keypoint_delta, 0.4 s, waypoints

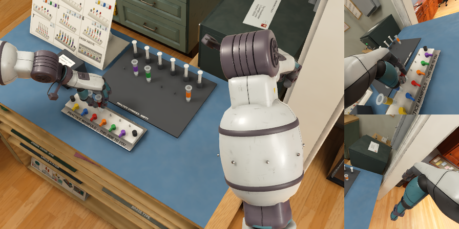R 200 697 544, 0 100 0, 76 0 65, 119, tips 21 -14 152, 30 130 154, 6 130 155. L -288 1110 829, 6 100 0, -95 6 -31, 3, tips 23 -48 152, 35 -72 155, 8 -71 153. Base. Camera 1189, -1 82 57, 100 2 0

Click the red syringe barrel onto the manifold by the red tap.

R501500502499500500499501500t500500500i500500500m500500500 L502495500502500500493501498t501481493i496512496m500509497 B500500500
